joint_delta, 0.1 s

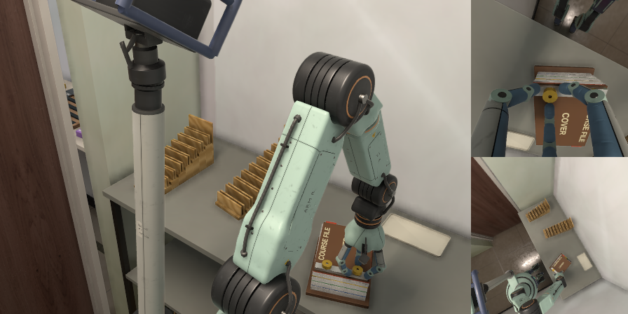R joints 8 16 129 2 28 -92, 355 -51 105, 0 0 -100, 13 99 0, 35, tips 0 -26 146, 22 13 147, -22 13 146. Torso joints 300. Base. Camera -500 -321 949, 68 51 -53, 61 -79 0

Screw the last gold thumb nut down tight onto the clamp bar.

R499500500497501209499t500500500i500500500m501500499 B500500500
